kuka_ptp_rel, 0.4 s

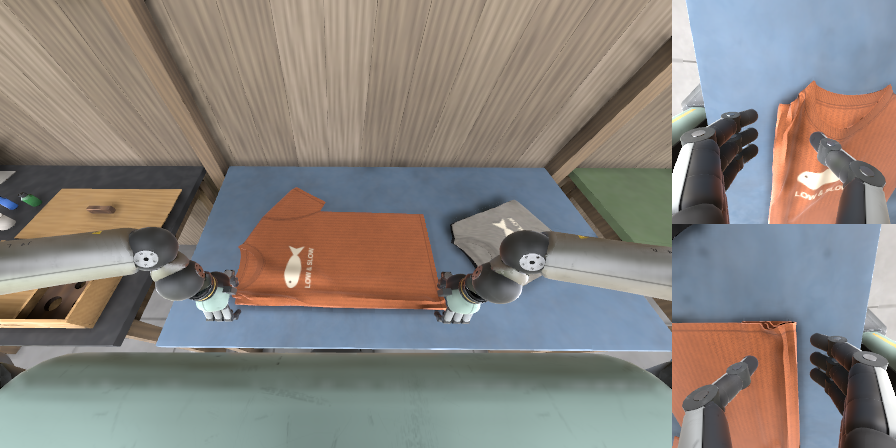R joints 76 74 -110 139 -65 -35 -31, 311 -305 899, 15 -1 -99, -99 1 -15, 60, tips 0 -40 145, 23 38 147, 0 38 146, -23 38 147. L joints 78 72 -111 139 -66 -34 -30, 316 296 900, 15 1 -99, 99 -1 15, 59, tips 0 39 145, 23 -38 147, 0 -38 147, -23 -38 147. Torso joints 826. Base. Head 0 55. Camera 125 0 1540, 57 0 -82, 0 -100 0

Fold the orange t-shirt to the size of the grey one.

R: PTP_REL {A1 5.28, A2 -2.40, A3 0.14, A4 -2.29, A5 -4.42, A6 8.46, A7 2.53}
R: GRIP(62.0)
L: PTP_REL {A1 3.26, A2 -2.32, A3 2.55, A4 -2.51, A5 -4.93, A6 8.56, A7 2.64}
L: GRIP(62.1)
